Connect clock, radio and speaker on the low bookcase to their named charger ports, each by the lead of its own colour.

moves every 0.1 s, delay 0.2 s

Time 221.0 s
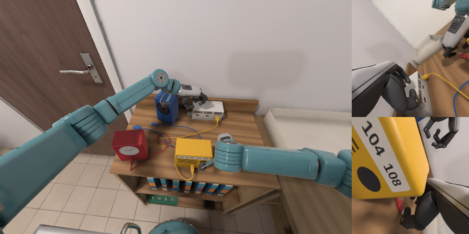C549 R553631313544590496508500600015t517526606i517567607m506544574e601578273 L524609361534594506407534484010t517471606i518435608m506457574e439572303 E506549

R500512500
R500509499
hold
hold
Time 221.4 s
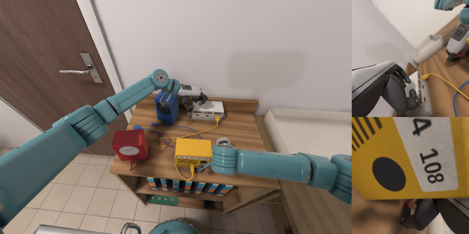C549 R553636313544590495509501600015t517526606i517567607m506544574e600580272 L524609361534594506407534484010t517471606i518435608m506457574e439572303 E506549

Ri500501501
hold
Rt500503500i500498501
R501502500500500500500t500505500i500496501
Ri500495500
Rt500503500i500495500
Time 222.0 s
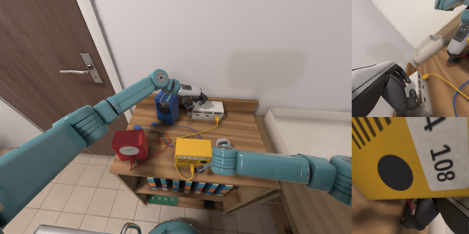C549 R554636313544590496509500600012t517528607i517566608m506544574e600580271 L524609361534594506407534484010t517471606i518435608m506457574e439572303 E506549

Rt500502500i500495500
Ri500495501
Rt500498500i500500501
Rt501506496i501493496m500500499
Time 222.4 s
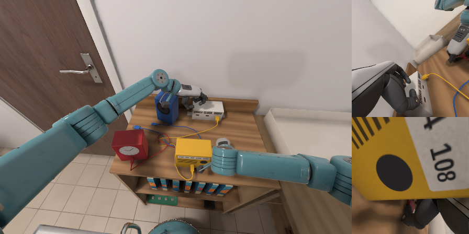C549 R554636313544590496509500600007t517531607i518562608m506544574e600580271 L524609361534594506407534484010t517471606i518435608m506457574e439572303 E506549

Rt502515491i503486491m500500497
Rt503521488i504481488
R500501499m500500497
Rt502522488i504480488m500500497
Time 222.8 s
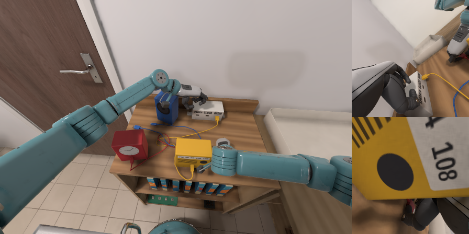C549 R554636313544590496509500600006t518532606i518561607m506544571e600580271 L524609361534594506407534484010t517471606i518435608m506457574e439572303 E506549

Rm500500497
Rm500500497
hold
Rt503521487i504479487m500500497
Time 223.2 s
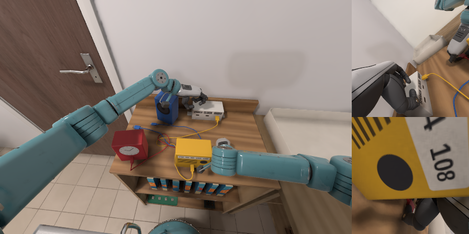C549 R554636313544590496509500600006t517532606i519561607m506544567e600580271 L524609361534594506407534484010t517471606i518435608m506457574e439572303 E506549

hold
Rm500500497
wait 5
R501495500 L499501503499494503500
R501487500 L497501506499487505500
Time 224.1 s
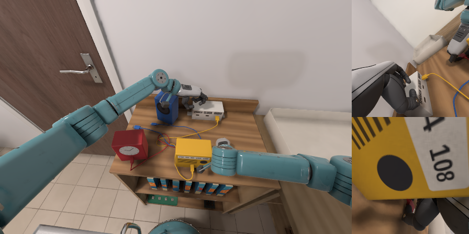C549 R553636313544590496509500600006t517532606i518561607m506544563e600580271 L524609361534594506407534484010t517471606i518435608m506457574e439572303 E506549

R499475502500497500500t502520488i504481488m500501499e505487506 L497500507499483505500
R497469504500493500500t501516490i503484490m500501498e507482508 L497501505498482505500
R495472507500488500500t501512493i502488493 L498501505498482505500e494490504
R494479509499484500500t501510495i502490495m500501499 L498501505497482505500
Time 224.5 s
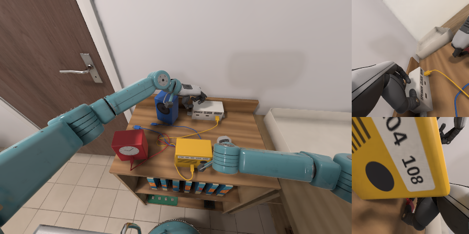C549 R553629314544590497506500600006t518532607i518561608m506545563e602575273 L523609363526596510410528466010t517471606i518435608m506457574e436570303 E506549

R494487510499482500500 L498502505497482505500
R494493510499482500500i502490495m500500501 L498502504496481505500
R494497510499482500500 L498503504496481505500
R493499510499482500500 L498503505496482505500
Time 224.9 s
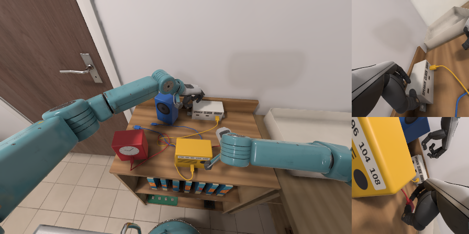C549 R550621318544590508479502598007t518532607i519561608m506546562e606569274 L521610365514598511423518439010t517471606i518435608m506457574e436567305 E506549

R494500510500482500500 L499503504496482504500
R494500510500482501500 L498504504495481504500
R494500511499482501500 L499504503495481504500
R493501511499482500500e506489500 L499504503495482503500
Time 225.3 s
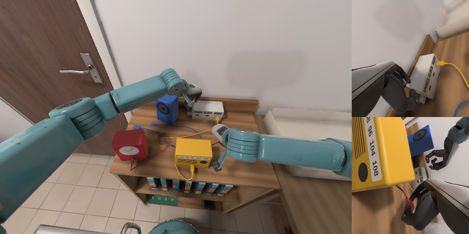C549 R548621323540590518454502589006t518532607i518561608m506545562e609566272 L520612367505600507441509420010t517471606i518435608m506457574e441566305 E506549

R494502511500482500500 L498505503495483503500
R494502511500482500500 L498506503496485502500
R494502511499482500500 L499504501498491501500
R493502511499482500500
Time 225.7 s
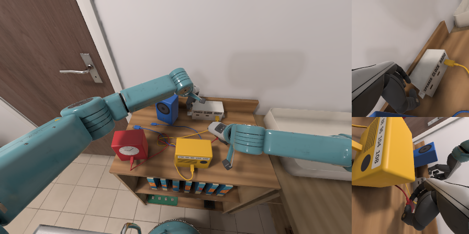C549 R545621328535590527434503575006t518532607i518561608m506545562e612562272 L519614368501600501461501408010t517471606i518435608m506457574e448565305 E506549

R493502512499482500500 L500500500
R494502512499482500500t501512493i502488493
R494502513499482500500t501514492i503486492 L501500500
R494502514500482500500t501517490i503484490
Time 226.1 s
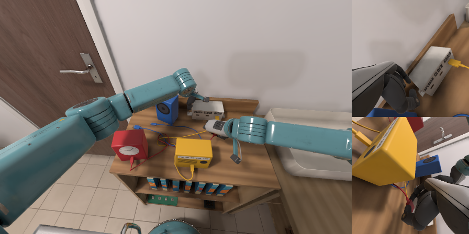C549 R541622334526590535415505552006t518532607i518561608m506545562e612558273 L519614368500600500466500406010t517471606i518435608m506457574e449565305 E506549

R493503515500482499500t501519489i502482489
R494505517500483499500t502520488i499481487e489483515
R495508521500484500500t503517491i500484490e485484517
R497511523500486500500t503513493i500487492m500500499
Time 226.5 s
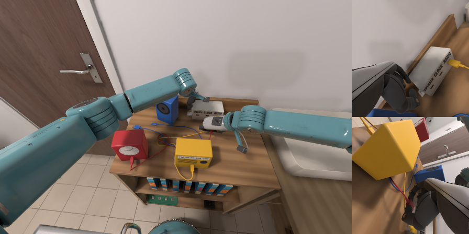C549 R538623339518590539405506531006t517532606i521561608m506545562e609553278 L519614368500600500466500406010t517471606i518435608m506457574e449565305 E506549

R499511520500492500500t503509495i501490495
R500509514500497500500t502512493i503488493
R500507506t501510494i502490494
Rm500500501
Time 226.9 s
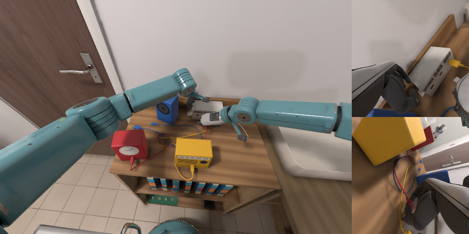C549 R537628349511590542401506515006t519532607i518561608m506545562e603551283 L519614368500600500466500406010t517471606i518435608m506457574e449565305 E506549

R500500500
Ri502490495
hold
hold
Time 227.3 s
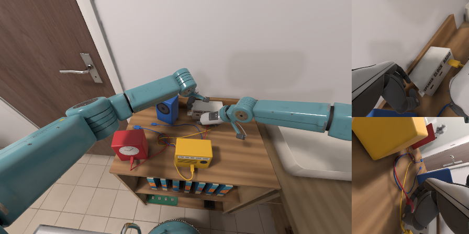C549 R537628349511590542401506515006t519532607i518561608m506545562e602551284 L519614368500600500466500406010t517471606i518435608m506457574e449565305 E506549

hold
hold
hold
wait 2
R500500506501499499500
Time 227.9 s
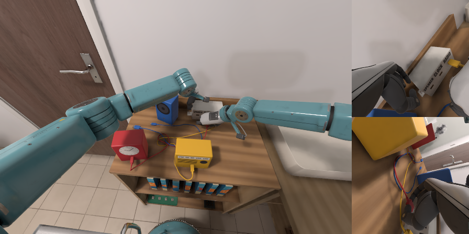C549 R537628349511590542401506515006t519532607i518561608m506545562e602551284 L519614368500600500466500406010t517471606i518435608m506457574e449565305 E506549

R501500512502499498500
R501500514503498498500
R501499513503498499500
R500499510502499499500
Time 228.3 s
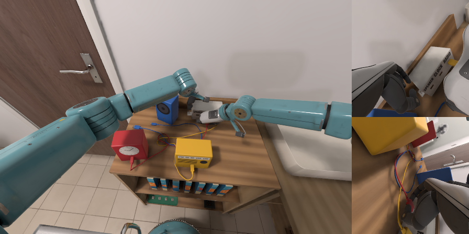C549 R538628353513589544401507513006t519532607i518561608m506545562e600552285 L519614368500600500466500406010t517471606i518435608m506457574e449565305 E506549

R500500507
R501501505
R501501504
R501500505
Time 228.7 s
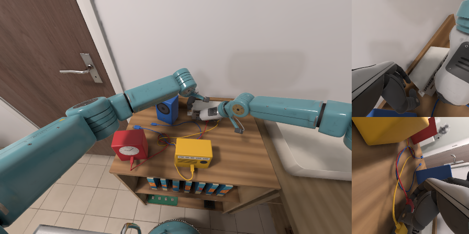C549 R538628357513588546401508513006t519532607i518561608m506545562e599553286 L519614368500600500466500406010t517471606i518435608m506457574e449565305 E506549

R500499506t500511495i502489494
Rt499513493i502487492
Rt500515492i503485491
R501500503t500518490i504483490
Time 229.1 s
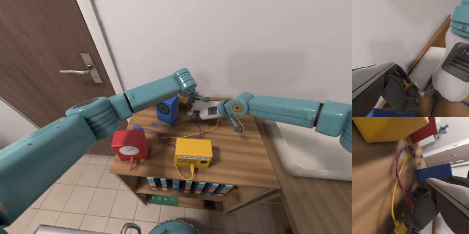C549 R538628358513588546401508513006t519532607i518561607m506545562e598553286 L519614368500600500466500406010t517471606i518435608m506457574e449565305 E506549

Rt500520488i504481488
Rt501522487i505480486
Rt500522487
hold
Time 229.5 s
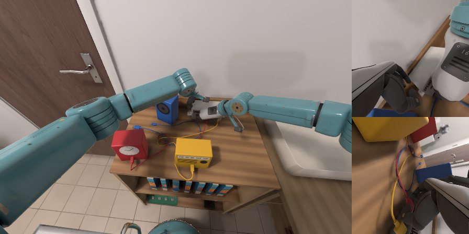C549 R538628358513588546401508513006t520532607i518561607m506545562e598554286 L519614368500600500466500406010t517471606i518435608m506457574e449565305 E506549

hold
hold
R501499504
R502499505
hold
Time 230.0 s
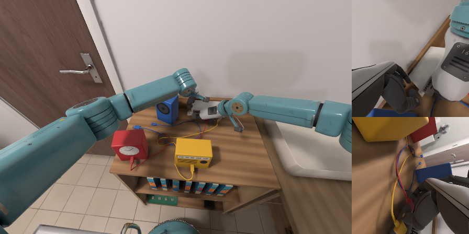C549 R538628359513588546401508513006t519532607i518561607m506545562e598554286 L519614368500600500466500406010t517471606i518435608m506457574e449565305 E506549

R501499504
hold
hold
hold
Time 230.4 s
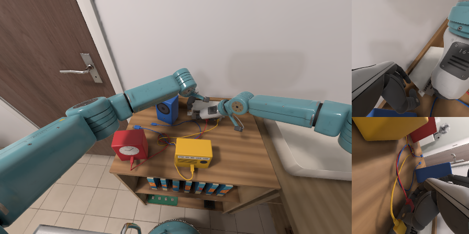C549 R538628359513588546401508512006t519532607i518560607m506545562e597554286 L519614368500600500466500406010t517471606i518435608m506457574e449565305 E506549

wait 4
L500501501
hold
hold
hold
Rt499512494i502489494
R500500502t501500500i500499500
Rt500499500i500501500
R500500501t500498500i500502500
R499500498t500497500i500503500
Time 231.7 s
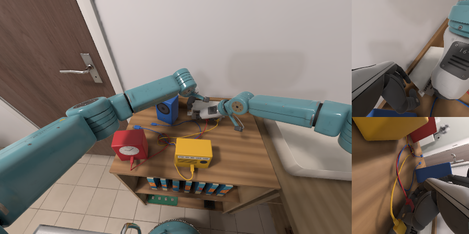C549 R538628359513588546401508512007t519531607i518560607m506545562e597554286 L519614368500600500466500406010t517471606i518435608m506457574e449565305 E506549

R499501493
R499502490e504494499
R500501491t500499499
R500501495
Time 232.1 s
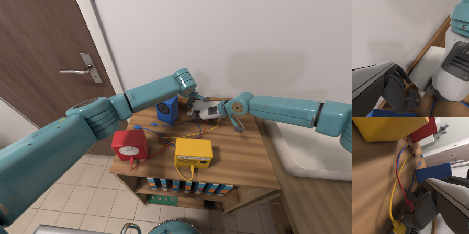C549 R538629356513588546401508513011t519528607i518563607m506545562e599552286 L519614368500600500466500406010t517471606i518435608m506457574e449565305 E506549

Rt499501499i500501500m500499505
Rt499501500m500499506
Rm500500506
Rt499501500m500500506
